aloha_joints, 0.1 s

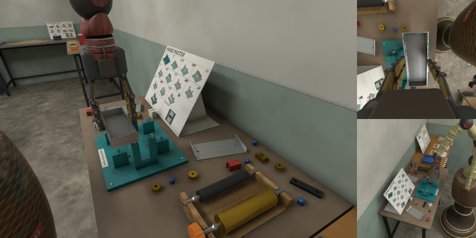R joints -36 2 30 122 -2 26 106, 344 226 177, 1 -1 -100, -92 -38 0, 65. Torso joints 266. Base. Camera 484 -253 433, 5 87 -49, 100 -7 -3
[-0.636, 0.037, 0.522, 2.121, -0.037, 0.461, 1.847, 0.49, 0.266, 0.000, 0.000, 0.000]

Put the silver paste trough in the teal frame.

[-0.712, 0.099, 0.504, 2.036, -0.007, 0.499, 1.897, 0.42, 0.266, 0.000, 0.000, 0.000]
